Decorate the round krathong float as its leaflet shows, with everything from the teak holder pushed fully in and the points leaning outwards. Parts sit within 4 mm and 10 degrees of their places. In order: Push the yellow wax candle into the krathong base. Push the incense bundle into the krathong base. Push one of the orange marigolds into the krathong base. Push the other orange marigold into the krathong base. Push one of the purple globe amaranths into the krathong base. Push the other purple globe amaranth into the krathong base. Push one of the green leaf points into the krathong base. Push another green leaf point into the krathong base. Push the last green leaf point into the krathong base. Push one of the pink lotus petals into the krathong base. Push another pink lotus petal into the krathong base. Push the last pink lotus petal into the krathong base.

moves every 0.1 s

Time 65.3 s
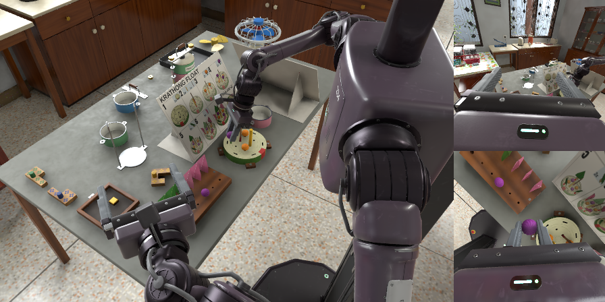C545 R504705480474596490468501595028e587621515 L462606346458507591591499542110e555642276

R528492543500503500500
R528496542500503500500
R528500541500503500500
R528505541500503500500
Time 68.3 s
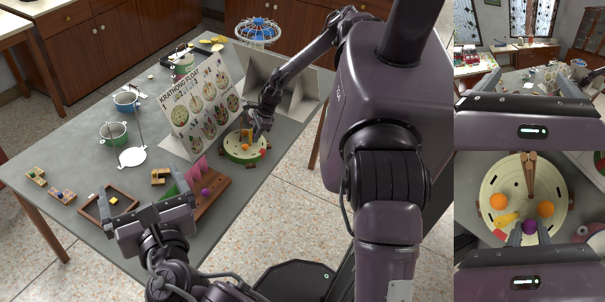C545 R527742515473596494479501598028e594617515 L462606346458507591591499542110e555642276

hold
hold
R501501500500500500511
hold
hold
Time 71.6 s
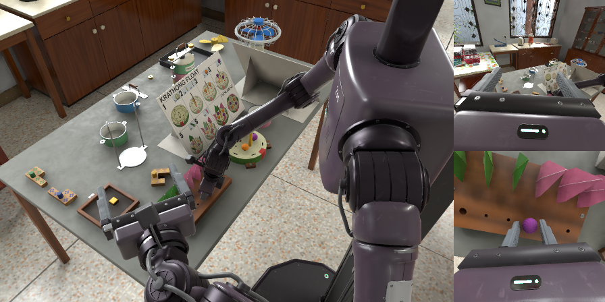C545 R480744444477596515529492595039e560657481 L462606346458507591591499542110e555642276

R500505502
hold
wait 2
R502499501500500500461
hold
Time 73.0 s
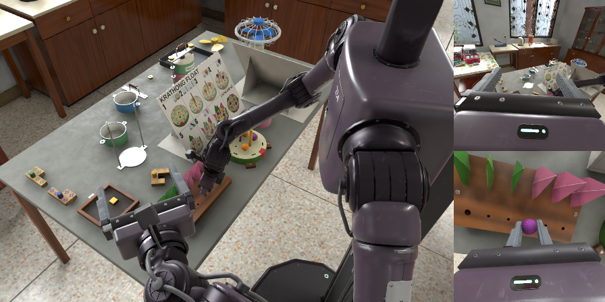C545 R480739445477596515531492595028e562657481 L462606346458507591591499542110e555642276

R512484525500516500500
R517487537500518500500e525504502
R521490546500519500500
R522492549500519500500
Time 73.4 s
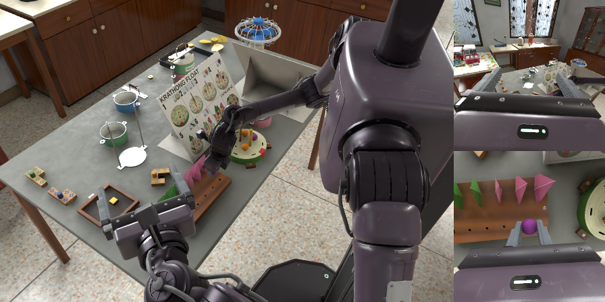C545 R488732462482596521558493581028e573659483 L462606346458507591591499542110e555642276

R522493548500519500500
R522495548500519500500
R522496548501518499500
R522496547501518499500e517501498
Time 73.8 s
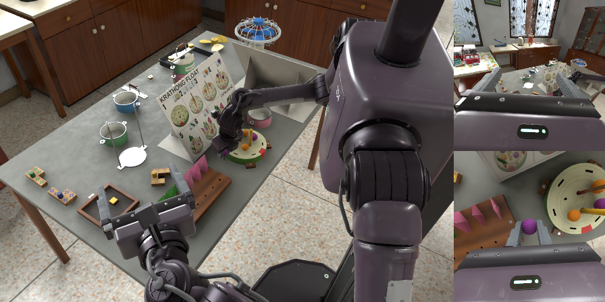C545 R498730484490596525578492562028e582658485 L462606346458507591591499542110e555642276

R522498546500519500500
R522499545500519500500
R519502541501518500500
R516506534501519500500
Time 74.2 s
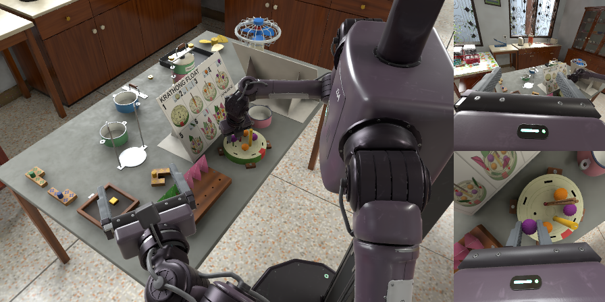C545 R507731503497596527593492537028e588658484 L462606346458507591591499542110e555642276

R511509523500516500500
R506512511500510500500
R502511503500505500500
R501505500
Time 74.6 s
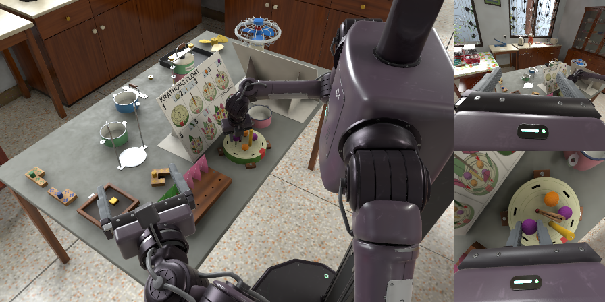C545 R509735507501596527597492523028e588657485 L462606346458507591591499542110e555642276

hold
hold
R501501500
R501503500
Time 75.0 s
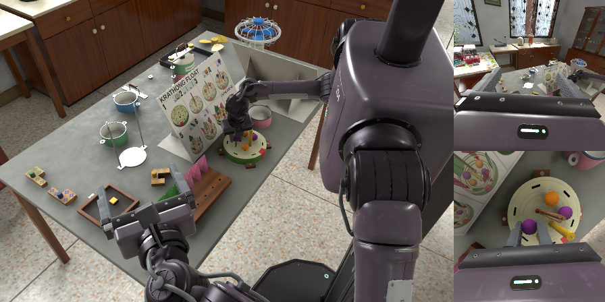C545 R509736507501596527597492523028e588657485 L462606346458507591591499542110e555642276

R501504500
R501505500
R501508500
R501510500
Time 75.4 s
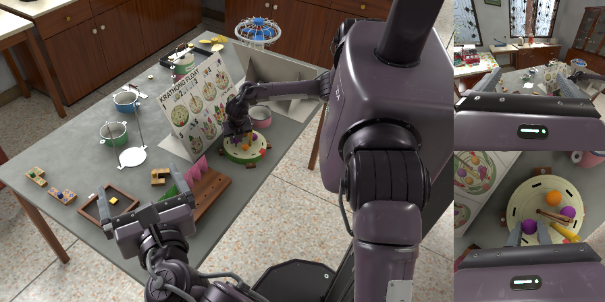C545 R509739507501596527597492523028e588657486 L462606346458507591591499542110e555642276

R501511500
R500509500
R500505500
hold
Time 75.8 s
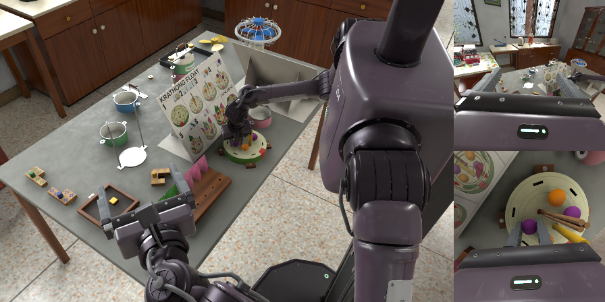C545 R509742507501596528597492523028e587656487 L462606346458507591591499542110e555642276

hold
hold
R501501500500500500511
hold
hold
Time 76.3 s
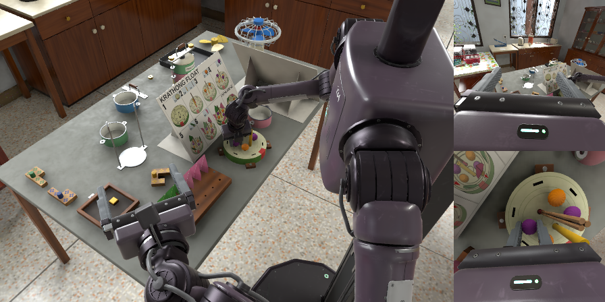C545 R509742507502596528597492523028e587656487 L462606346458507591591499542110e555642276

hold
hold
hold
R502498499
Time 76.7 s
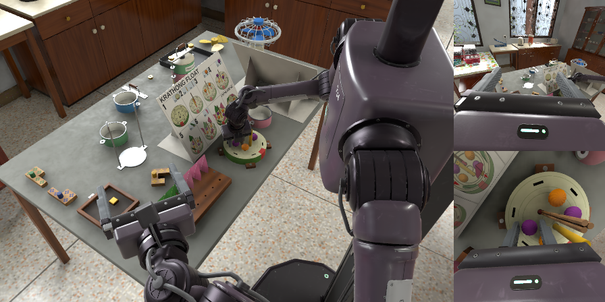C545 R509743507501596528597492523039e587656487 L462606346458507591591499542110e555642276

R501490496
R500481493
R497478489498497501500
R491478483496494501486e496510484
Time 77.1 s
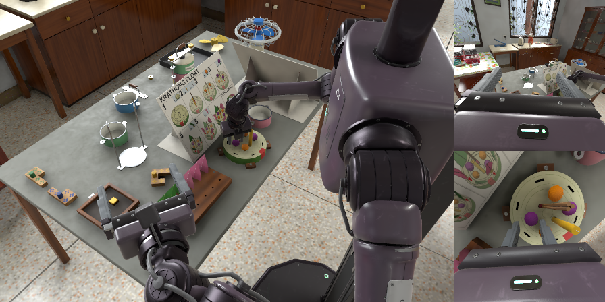C545 R507735503499597526596494527039e588657485 L462606346458507591591499542110e555642276

R483478474495492501500e487514478
R476478465494490502500e479515474
R472479461495490502500e475516467
R472481460495490502500e474516457
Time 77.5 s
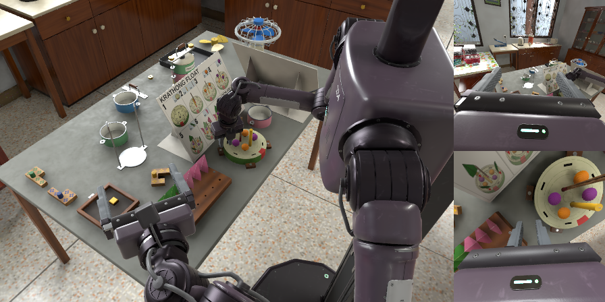C545 R496725488493598517591499541025e581664473 L462606346458507591591499542110e555642276

R472481460495490502500e476513454
R472483460495490503500e479508458
R471485460495490503500e479504469
R470485460496491503500
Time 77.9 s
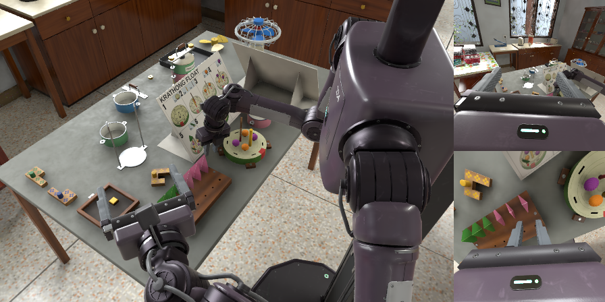C545 R483718470488599508584506554025e571668454 L462606346458507591591499542110e555642276

R470487460496491504500
R469491460495490504500
R469494460495490504500
R468496460496490504500
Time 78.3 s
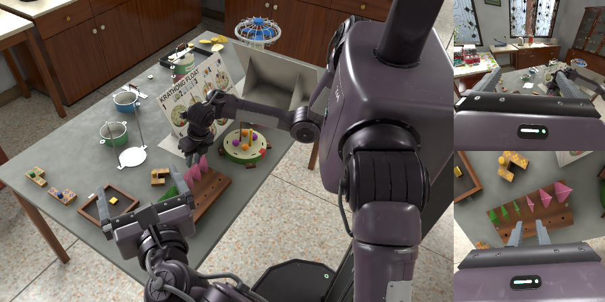C545 R468715451481598499574514566025e561667451 L462606346458507591591499542110e555642276

R468502460496490505500
R469509462496490505500
R471519466496490505500
R472528471496490505500e479489511
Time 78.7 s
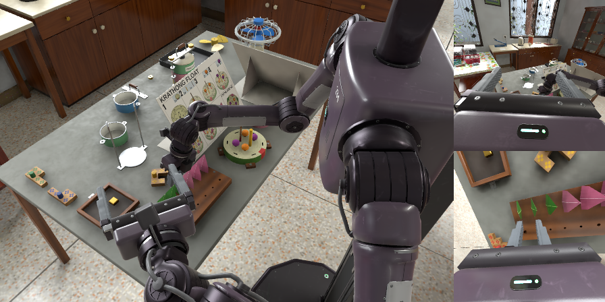C545 R454721435476597491562522575025e551662458 L462606346458507591591499542110e555642276

R477535479496491506500e482490506
R482537486496492506500e485491503
R488535493498495504500
R492530496
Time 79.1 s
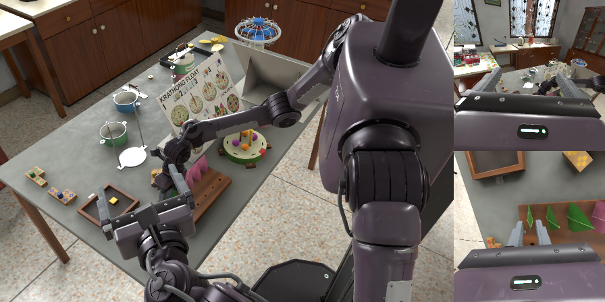C545 R446737429472595485553528580025e543658459 L462606346458507591591499542110e555642276

R494524498
R496517499
R499508500
R501502500
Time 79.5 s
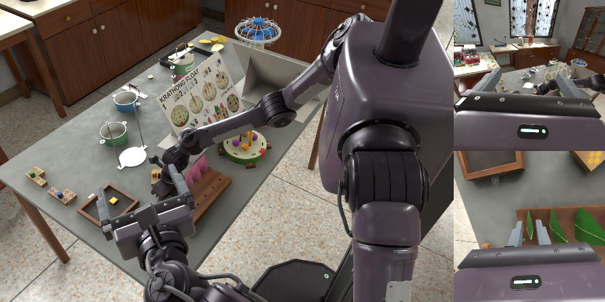C545 R444743428471595485553529580025e539656456 L462606346458507591591499542110e555642276

hold
hold
R502499501500500501475
hold
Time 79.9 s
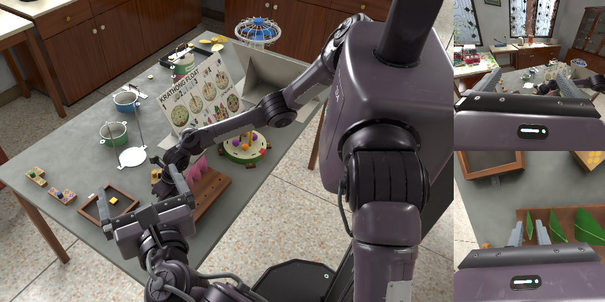C545 R444743428471594485552529580025e539656456 L462606346458507591591499542110e555642276

hold
R501499500
hold
hold
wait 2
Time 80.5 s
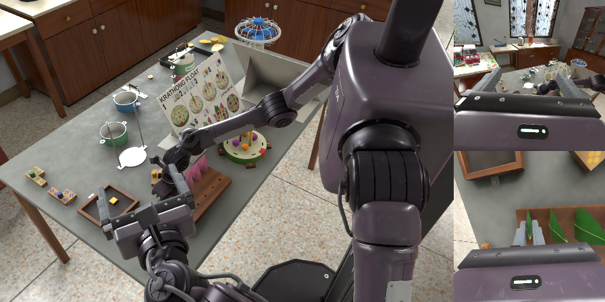C545 R444743428471594485552529580011e540656456 L462606346458507591591499542110e555642276

R501486500
R501473500499501500500
R503466502499508500500
R506464505500515500500
